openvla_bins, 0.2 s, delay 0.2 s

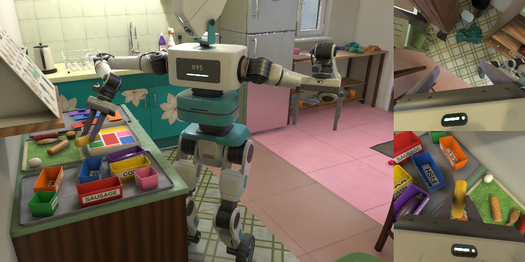R -458 24 1410, -37 92 -9, -86 -30 42, 36. L 424 -24 1208, -9 98 16, -91 -15 40, 128. Base. Camera 675, -2 -92 -39

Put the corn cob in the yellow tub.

164 134 109 126 163 133 68 128 128 128 128 128 128 255 128 128 128
